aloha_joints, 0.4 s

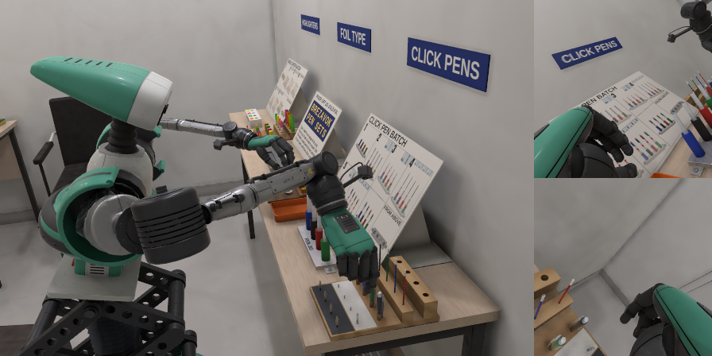R joints 145 58 -127 107 75 -98 112, 539 -356 920, -1 0 -100, 32 -95 0, 28, tips 15 17 124, 15 77 125, 6 44 74, -10 40 66, -21 39 60. L joints 101 96 -93 130 152 -13 -64, 502 195 939, 44 -52 -74, -56 49 -67, 8, tips 15 -35 125, 21 -58 125, 4 -59 126, -12 -59 122, -28 -61 110. Torso joints 142. Base. Camera 301 -1034 1446, 11 91 -40, 98 -16 -8
[1.766, 1.680, -1.622, 2.269, 2.659, -0.221, -1.112, 0.09, 0.015, -0.035, 0.125, 0.021, -0.058, 0.125, 0.004, -0.059, 0.126, -0.012, -0.059, 0.122, -0.028, -0.061, 0.110, 2.539, 1.014, -2.217, 1.876, 1.308, -1.710, 1.958, 0.30, 0.015, 0.017, 0.124, 0.015, 0.077, 0.125, 0.006, 0.044, 0.074, -0.010, 0.040, 0.066, -0.021, 0.039, 0.060, 0.142, 0.000, 0.000, 0.000]

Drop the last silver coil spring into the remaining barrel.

[1.766, 1.680, -1.622, 2.269, 2.659, -0.221, -1.112, 0.09, 0.015, -0.035, 0.125, 0.021, -0.058, 0.126, 0.004, -0.059, 0.126, -0.012, -0.059, 0.122, -0.028, -0.061, 0.110, 2.505, 1.026, -2.229, 1.891, 1.274, -1.684, 1.985, 0.29, 0.015, 0.017, 0.124, 0.015, 0.077, 0.126, 0.006, 0.044, 0.074, -0.010, 0.040, 0.066, -0.021, 0.039, 0.060, 0.142, 0.000, 0.000, 0.000]
